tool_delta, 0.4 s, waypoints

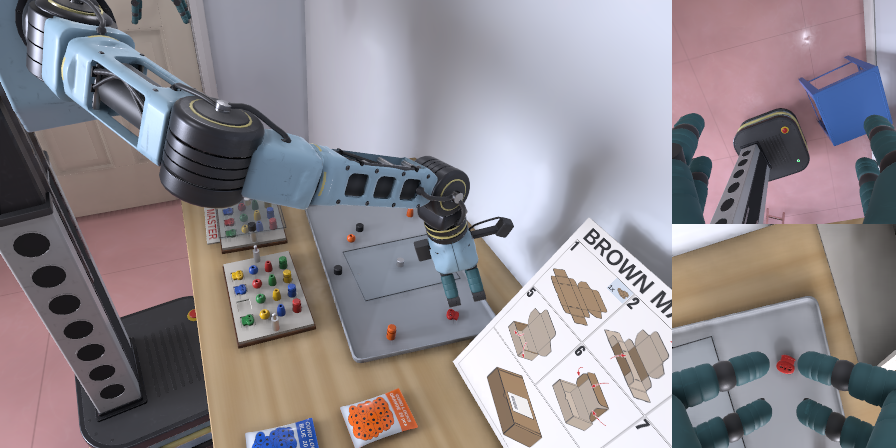R 213 585 525, 34 94 1, 2 0 -100, 16, tips 19 -16 109, 19 16 109, -19 16 109, -19 -16 109. L -463 413 1332, 0 100 0, 100 0 7, 112, tips 19 66 131, 19 -66 131, -19 -66 131, -19 66 131. Base. Camera 660, 1 65 76, 100 -1 0

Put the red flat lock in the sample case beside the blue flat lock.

R498509547487500535501t500501500i500499500m500500500r500500500 L500500500 B500500500
